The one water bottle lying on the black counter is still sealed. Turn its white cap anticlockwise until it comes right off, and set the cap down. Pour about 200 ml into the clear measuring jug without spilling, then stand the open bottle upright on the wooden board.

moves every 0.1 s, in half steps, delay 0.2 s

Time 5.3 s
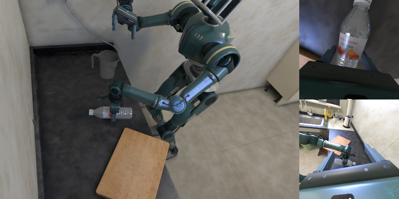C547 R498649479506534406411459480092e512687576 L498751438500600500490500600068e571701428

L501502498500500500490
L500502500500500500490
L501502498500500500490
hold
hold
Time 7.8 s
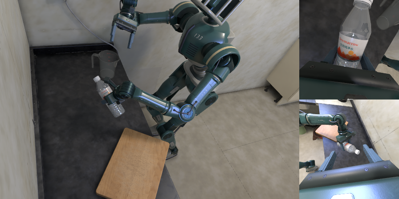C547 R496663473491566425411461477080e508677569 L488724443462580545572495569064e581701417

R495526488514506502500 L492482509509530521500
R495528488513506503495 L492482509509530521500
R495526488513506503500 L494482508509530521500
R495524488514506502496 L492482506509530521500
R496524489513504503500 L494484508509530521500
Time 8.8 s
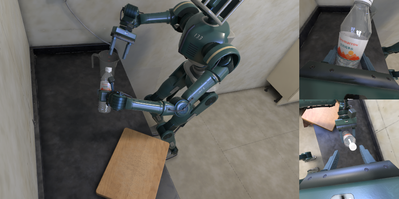C547 R493675467481581444410463477063e509672560 L484716447470555578595522521064e572696422

R500508497 L497490503504514511500
R501504498502500501500 L499494502502508507500
L500496500
R500500500
L500498500499500502500
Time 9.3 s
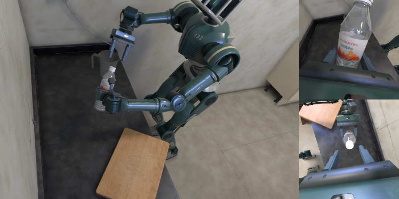C547 R493677467480582447410463476060e509672559 L483714448476549584595529510064e568692424

hold
R500500500
R498504496
R496512492
R493526486
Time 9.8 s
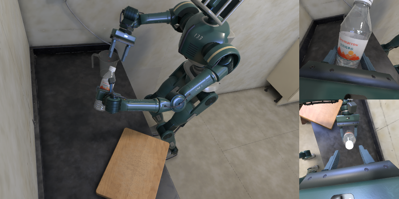C547 R493677466480582446410463476060e509672559 L483714448476550583595529510064e568692424

R488534480498500499500
R489538475
R489536475500500500460
R493528481500500500460
R496516489500500500460
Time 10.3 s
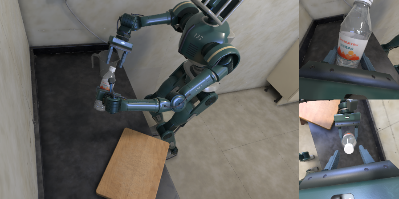C547 R490686461481582446410464476056e510676556 L483714448476550583595529510064e568692424

R500508494499500502460
R501502498499500502462
hold
R499500502
R499500502502494504500
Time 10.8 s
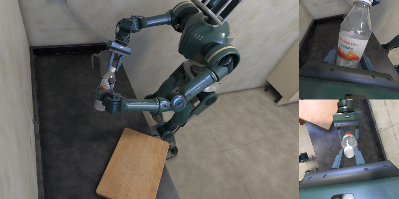C547 R490689459481582446410463476030e511677555 L483714448476550583595529510064e568692424

R500500500511462525500e495484509
R500500500518428550500
R500500500522410561500
R499500502523406562500 L503498503500504500500
R499498502523408562500
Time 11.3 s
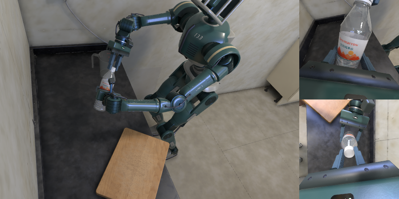C547 R490689459481582446443446438030e510673557 L483714448475549583595530511064e568692424

R497498500521410562500e492472512
R498498499521410562500
R497498500521410562500
R498498499521410562500
R497498500521408562500 L502498501
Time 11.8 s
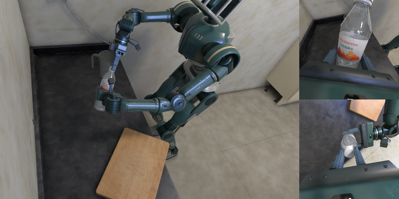C547 R490689460482582446541457420030e508667560 L483714448476549584595529511064e568692424

R498498499521408562500
R497498497519408564500
R498496499519408564500e498480506
R498496499521410562500 Le498502506
R500498497521408562500
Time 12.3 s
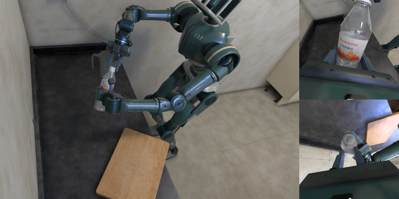C547 R490689460482583447598510482030e507663561 L483714448476549584595529510064e568691424

R500500497521408562500
R500496497519408564500e498480509
R501496498519408561500
R501496498519408561500
R500498497519408561500
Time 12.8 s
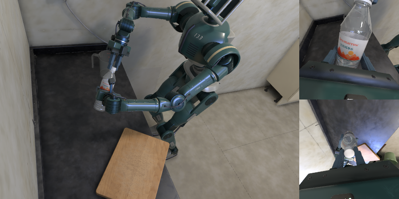C547 R490688460481583447557553563030e507658562 L483714448476549584595530510064e568692425

R501498498519408561500
R501498498519406561500
R501498498519408561500e499486510
R501500498517414557512
R501500498511444536500
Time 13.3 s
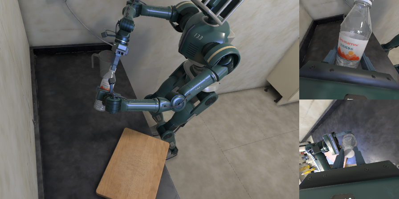C547 R490688460481583447459542581030e507655563 L483714448476550583595530510064e568692425

hold
hold
R500498503497506495500
R500500503489538475500
R500500500482572453500
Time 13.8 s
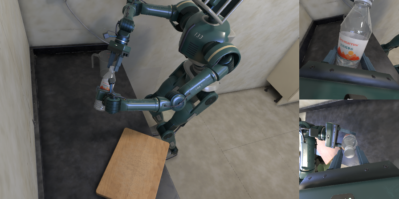C547 R490688460481582446436532570042e507654563 L483714448476549584595530510064e568691425

R501500498478588442500
R500498500477592438500e500508497 Le500502500
R502500501477592438500
R500498500478592439500
R501500498478590439500
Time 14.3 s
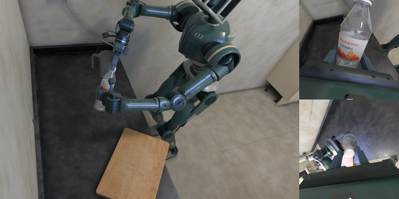C547 R490688460481582446523558578042e507657563 L483714448476549584595530510064e568692425

R500500500478590439500e500508497
R500502503478590439500
R499498502478592439500
R500498500477592438500
R500500500477592438500
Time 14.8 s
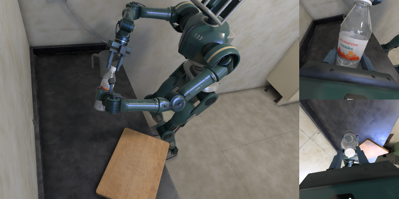C547 R490688460481582446594531514042e507661562 L483714448476549584595530510064e568693425

R503500500477590438500
R501500498478590439500e502514494
R500500500478592439500
R500500500478590439500
R502502501478590439500e502516494
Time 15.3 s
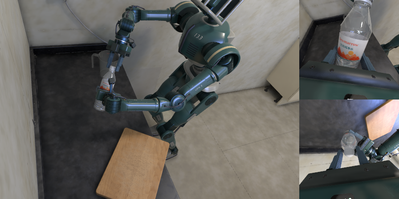C547 R490688459481582446571473435042e508665560 L483714448476549584595530510064e568692425

R500500500478592439500
R500498500478592439500
R500500500478590439500
R500500500478590439500
R500500500477592441500e504516495
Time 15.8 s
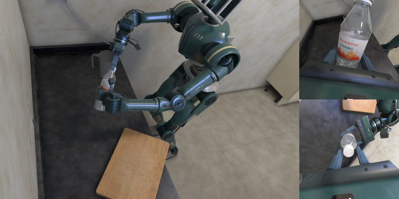C547 R490688460481582446477443421042e509671558 L483714448476549584595530510064e568692425

R502498501478592439500
R502500501480584443500
R501500498486554464500
R500500500495520488500
hold
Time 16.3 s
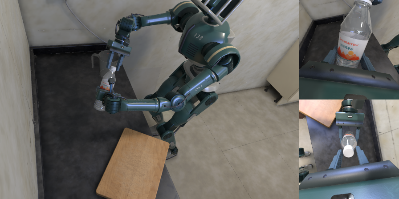C547 R490688459481582446411463475042e510676556 L483714448476549584595530510064e568692425

R500500500500500500460
R500500500500500500460
R500500500500500500462
hold
R500498500500494506500
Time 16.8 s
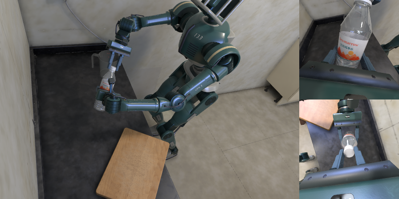C547 R490688460481582446410464476030e510676556 L483714448476549584595529510064e568692425

R500498500509462526500
R500498500517428548500
R500498500520412559500
R499498502521408562500
R500498500521408562500e492474512
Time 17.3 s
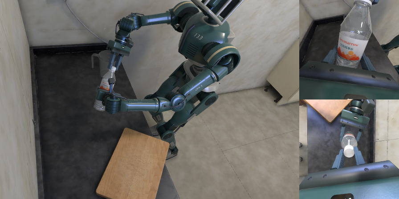C547 R490688460481582446443446438029e509673557 L483714448476549584595529510064e568692425

R500498500521410562500
R500498500521410562500
R500498500521410562500
R498498499521410562500
R498498499521408562500e497478510
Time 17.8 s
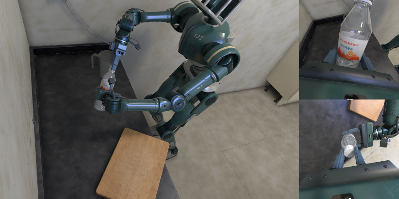C547 R490688460482582446541457420029e508667560 L483714448476549584595530510064e568693425

R497498500521408562500
R499498502521408562500
R500498500519408561500
R500498500519410561500
R501498498519408561500e498480509
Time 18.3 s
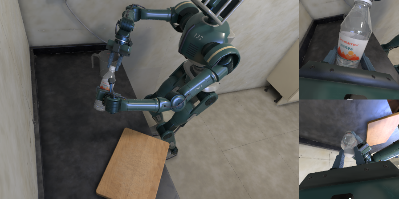C547 R490688460482583447598511482029e507662561 L483714448476550583595529510064e568693425

R501498498521408562500
R500498500519408561500
R499500502522408561500
R499498502522410561500
R500498500522414558500
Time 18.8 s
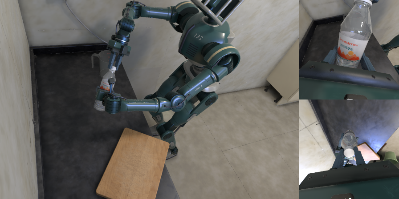C547 R490688460481582446557554562029e507658563 L483714448476549584595529510064e568693425

R500496503513446537500
R502494504
R502494504
R502496501500500500500
hold
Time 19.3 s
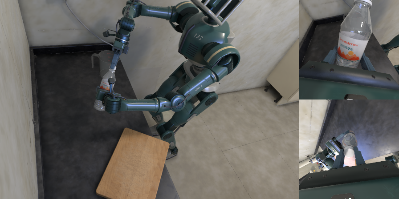C547 R490687460481582446511557582029e507657563 L483714448476549584595530510064e568693425

hold
R503492505
R507484514
R515480529503498503500
R526484543509496505500e498476533
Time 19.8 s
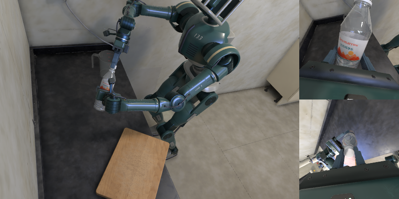C547 R491685462481582446511557582029e507656565 L483714448476549584595530510064e568693425

R543514552517494511500
R554548557523490517500
R558566555526488519500
R558568555527488518500
R558568555527490518500 L498498506
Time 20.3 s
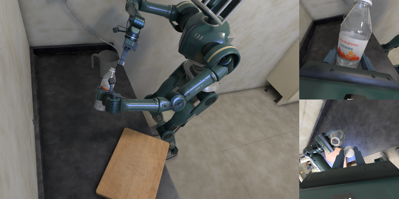C547 R502692475474587457498544590029e506653572 L483714448476549584595530510064e568692425

R556568555526490519500 L492500512499498502500
R548572551526488519500 L488502524499496504500
R539576544525488516500 L481504534499494507500
R524578531521490515500 L475504547498492509500
R507578519518492513500 L471506556498490509500
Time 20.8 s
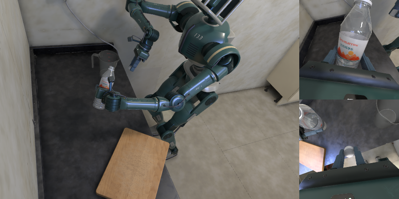C547 R516711489462589475482520596029e506656572 L481715453472549583594532512064e568695427

R494576508515494510500e502522473 L468506562499490510500
R483572499511496509500 L468508562498490512500
R475562492508496506500 L467508564498488512500
R471558488506498505500 L467508564498488512500
R469554484505498504500 L468506562498490512500
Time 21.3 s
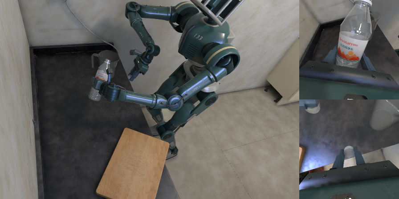C547 R514731491455588484476505597029e507663565 L472718469460547579589541520064e568701434

R467552483503498503500 L471506559498490509500
R467550483503498503500 L474504552498492509500
R470546485503498503500 L479504540498494509500
R478534489503498503500 L485502527499494504500
R487522494 L493500515499496502500
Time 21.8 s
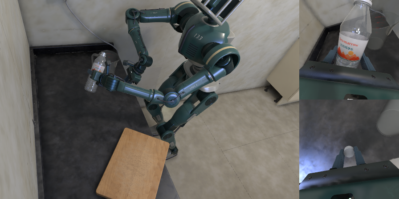C547 R505745486452587486474501597029e508670560 L464720484450545574583549526064e566704441

R493510496 L498498509
hold
hold
hold
hold
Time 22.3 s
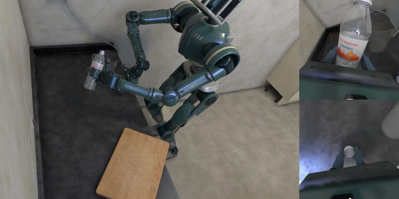C547 R503748486452587487473500596029e509672559 L463720486449545573582550527064e565704443

R500500500
R500504500
R500510500
R502512501
R502512501
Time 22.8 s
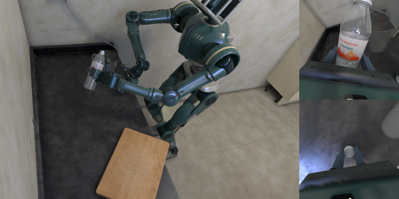C547 R503749486452587487474500596029e509672559 L463720486449545573582550527064e565704443

R500510500
R501510498
R501512498
R500512500
R500500500
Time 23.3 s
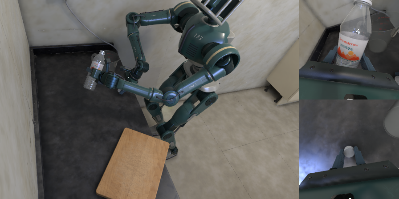C547 R503752486452587487474500596029e509674559 L463720486449545573582550527064e565704443

hold
hold
hold
hold
hold
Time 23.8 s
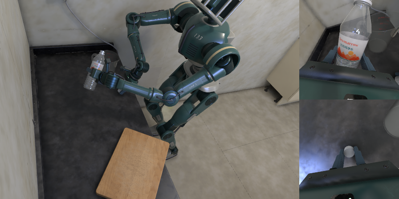C547 R503752485452587487473500596029e509674559 L463720486449545573582550527064e565704443

R499500502500500500516
hold
hold
hold
R501498498
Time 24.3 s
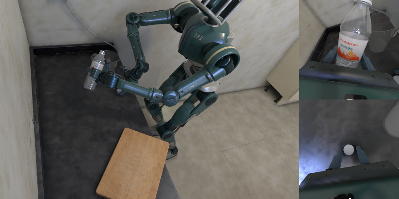C547 R503752486452587487473500596045e509674559 L463720486449545573582550527064e565704443

R504488501
R510476503499500502510
R525458508498500506500
R536444513498500512534
R541452519496500523500
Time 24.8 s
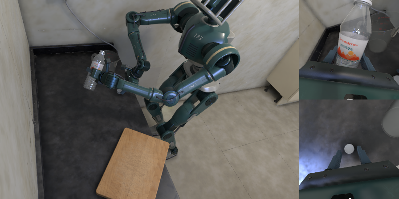C547 R506747486451586486473500596056e509672560 L463720486449545573582550527064e565704443

R539472522494500532539
R536486520494502532500
R530492515494502526527
R521496512496500520500
R512498508497500513500
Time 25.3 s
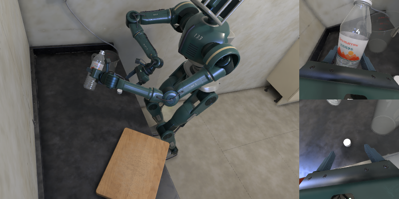C547 R515739491431570482474499597100e509671556 L463720486449545573582550527064e565704443

R507498504
hold
hold
hold
L502498501496500502500
